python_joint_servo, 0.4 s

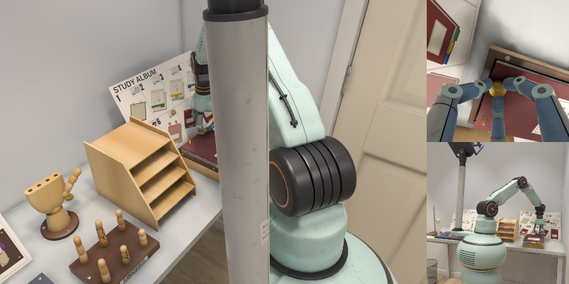R joints 25 46 82 5 45 152, 508 -250 831, -1 0 -100, -100 0 1, 21, tips 0 -17 147, 15 9 146, -17 10 146. Torso joints 264. Base. Camera -217 412 1482, 58 -57 -59, -69 -72 1
arm.servo_j([0.436, 0.797, 1.430, 0.086, 0.787, 2.653])
arm.gripper.move(0.021)
arm.move_thumb(0.000, -0.017, 0.147)
arm.move_index(0.015, 0.009, 0.146)
arm.move_middle(-0.017, 0.010, 0.146)
torso.move(0.264)
base.move(0.000, 0.000, 0.000)

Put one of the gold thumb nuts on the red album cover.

arm.servo_j([0.436, 0.797, 1.430, 0.084, 0.787, 2.654])
arm.gripper.move(0.034)
arm.move_thumb(0.000, -0.026, 0.147)
arm.move_index(0.021, 0.012, 0.146)
arm.move_middle(-0.024, 0.014, 0.147)
